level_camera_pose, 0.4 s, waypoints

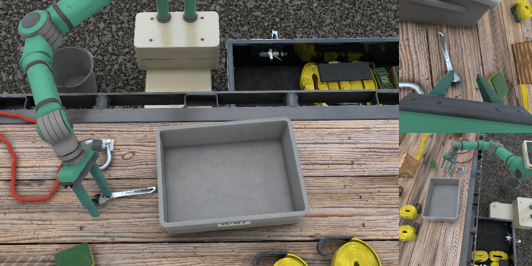R -297 1205 413, 29 85 -45, -26 -38 -89, 70. Camera 1675, -1 88 47, 100 1 0
R426801353529585455474462411070

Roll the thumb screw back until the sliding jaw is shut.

R424802354529584455474462411070
